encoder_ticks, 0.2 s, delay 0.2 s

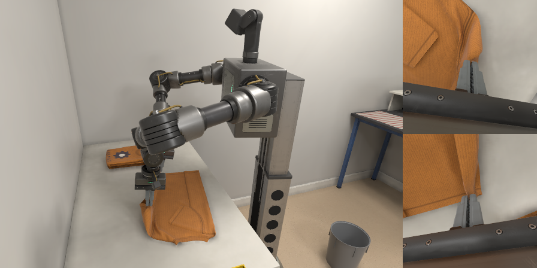R joints 84 8 -125 104 -56 -25 -91, 450 -90 43, 19 2 -98, 98 8 19, 3. L joints 86 37 -114 112 -66 -18 78, 466 258 102, 10 1 -100, 99 9 10, 2. Torso joints 829. Base. Camera 346 1066 730, -9 -92 -39, -100 8 2
3002,2136,625,3231,1414,1763,1010,3,3029,2463,755,3321,1298,1845,2941,2,829,0,0,2048

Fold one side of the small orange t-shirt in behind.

2997,2128,613,3297,1392,1671,1080,4,3023,2485,745,3484,1259,1753,3075,5,829,0,0,2048
